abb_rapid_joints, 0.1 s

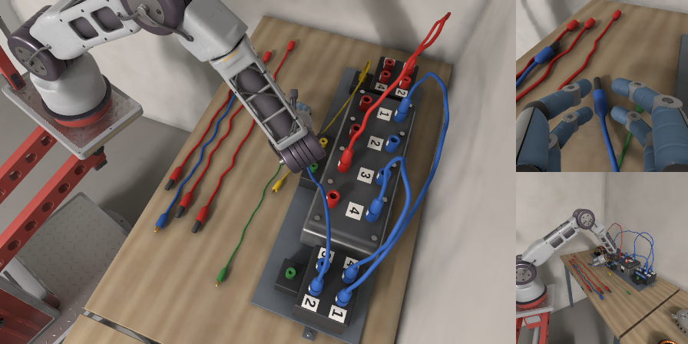R joints 76 51 92 49 79 -58, 605 -450 49, 61 57 -54, 69 -73 1, 21, tips 18 -18 147, 18 19 147, -18 18 147, -18 -19 147. Torso joints 361. Base. Camera 30 -827 852, 41 34 -85, 64 -77 1
MoveAbsJ [75.7,50.6,92.1,48.6,79.3,-57.6], vmax, fine, tool0;
g_MoveTo 21.3;
Set_thumb [18.4,-18.4,146.9];
Set_index [18.4,18.9,146.6];
Set_middle [-18.4,18.4,147.0];
Set_ring [-18.4,-19.3,146.7];
Set_torso [361.4];
Set_base [0.0,0.0,0.0];

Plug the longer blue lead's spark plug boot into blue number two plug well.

MoveAbsJ [75.6,52.1,91.7,48.8,78.5,-58.5], vmax, fine, tool0;
g_MoveTo 11.4;
Set_thumb [18.4,-16.4,146.9];
Set_index [18.4,17.9,146.6];
Set_middle [-18.4,16.4,147.0];
Set_ring [-18.4,-18.3,146.7];
Set_base [-0.1,0.0,0.0];
